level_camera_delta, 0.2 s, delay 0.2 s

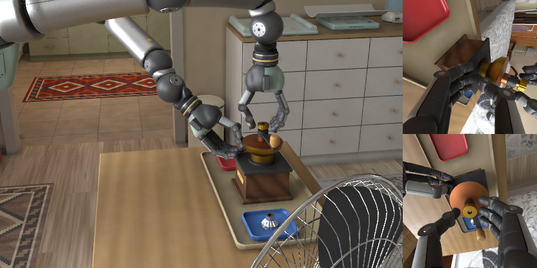R 146 471 1230, 0 100 0, 100 0 -4, 35, tips 0 -28 145, 23 25 147, 0 25 147, -23 25 147. L 85 560 1270, 72 61 -33, 55 -79 -26, 0, tips 0 16 144, 23 -2 146, 0 1 142, -23 -1 145. Base. Camera 663, 0 38 93, 100 1 0

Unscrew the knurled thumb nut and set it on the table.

R501501500500530500487t500507499i500495499m500495499r500495499 L501509499500500500506t500498499i500498501m500489504r500498501 B500500500
